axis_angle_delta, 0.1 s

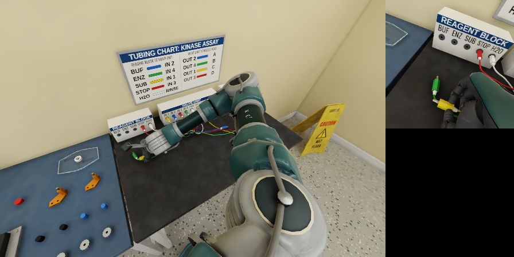R 509 -192 18, 7 31 -95, 90 -42 -7, 2, tips 17 34 106, 18 57 108, 7 45 63, -10 43 55, -22 42 50. Base. Head -49 46. Camera 106 -66 592, 45 -52 -72, -76 -65 0

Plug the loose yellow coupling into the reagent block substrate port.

position: 0.2 0.5 0.0; rotation: -0.54 -0.47 0.70 0.6; gripper: 0.0; thumb: 0.1 1.0 -0.4; index: 0.2 -1.0 -0.6; middle: 0.0 0.0 0.0; ring: 0.0 0.0 0.0; little: 0.1 -0.1 0.0
base: 0.0 0.0 0.0
head: 0.1 0.0
